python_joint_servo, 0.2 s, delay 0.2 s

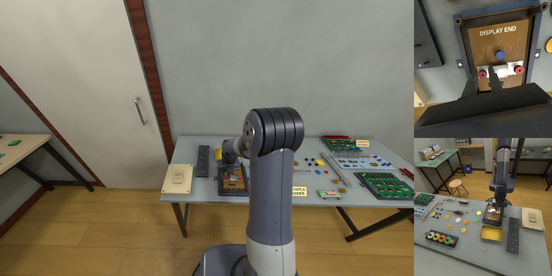R joints -7 38 96 0 46 -1, 479 54 852, 0 0 -100, 15 -99 0, 27. Torso joints 469. Base. Camera 26 155 1504, 77 1 -64, 2 -100 0
arm.servo_j([-0.129, 0.660, 1.676, -0.003, 0.800, -0.019])
arm.gripper.move(0.027)
torso.move(0.469)
base.move(0.000, 0.000, 0.000)

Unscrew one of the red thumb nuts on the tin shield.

arm.servo_j([-0.130, 0.658, 1.681, -0.005, 0.794, 0.921])
